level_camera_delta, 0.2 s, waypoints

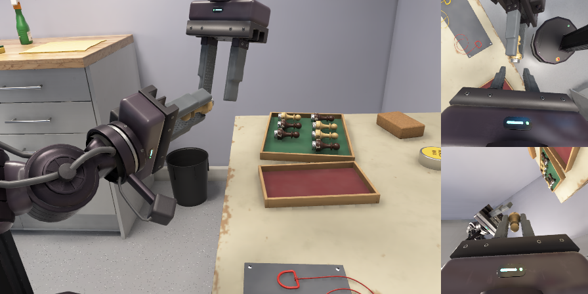R -39 157 463, 64 -9 77, -33 87 38, 26. L -11 145 499, -19 95 -26, -78 1 62, 38. Camera 350, -2 43 90, 100 5 0

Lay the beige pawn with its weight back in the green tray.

R500500501474506466474 L487503482505499498500
